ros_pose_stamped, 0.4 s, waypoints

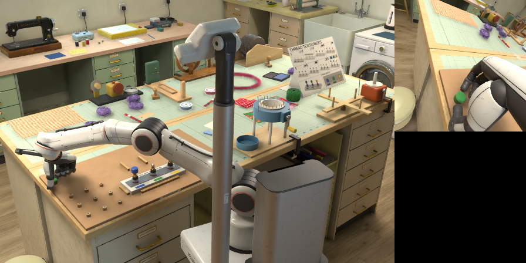R 703 519 12, 6 11 -99, 89 -45 0, 21, tips 24 37 155, 24 96 156, 9 62 105, -14 57 94, -30 56 84. Base. Camera -973 645 1042, 81 -37 -45, -41 -91 0
pose: {position: {x: 0.7026, y: 0.5192, z: 0.0122}, orientation: {x: -0.849, y: -0.524, z: -0.054, w: 0.032}}
gripper: {position: 0.0207}
thumb: {thumb_x: 0.0238, thumb_y: 0.0371, thumb_z: 0.1545}
index: {index_x: 0.0239, index_y: 0.0961, index_z: 0.1564}
middle: {middle_x: 0.0086, middle_y: 0.0620, middle_z: 0.1051}
ring: {ring_x: -0.0140, ring_y: 0.0574, ring_z: 0.0939}
little: {little_x: -0.0303, little_y: 0.0556, little_z: 0.0843}
base: {forward: 0.0000, left: 0.0000, turn_left: 0.000}

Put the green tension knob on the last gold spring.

pose: {position: {x: 0.7026, y: 0.5192, z: 0.0122}, orientation: {x: -0.849, y: -0.524, z: -0.053, w: 0.032}}
gripper: {position: 0.0123}
thumb: {thumb_x: 0.0248, thumb_y: 0.0421, thumb_z: 0.1545}
index: {index_x: 0.0244, index_y: 0.0887, index_z: 0.1565}
middle: {middle_x: 0.0091, middle_y: 0.0618, middle_z: 0.1055}
ring: {ring_x: -0.0142, ring_y: 0.0574, ring_z: 0.0932}
little: {little_x: -0.0299, little_y: 0.0557, little_z: 0.0843}
base: {forward: -0.0001, left: 0.0000, turn_left: 0.000}
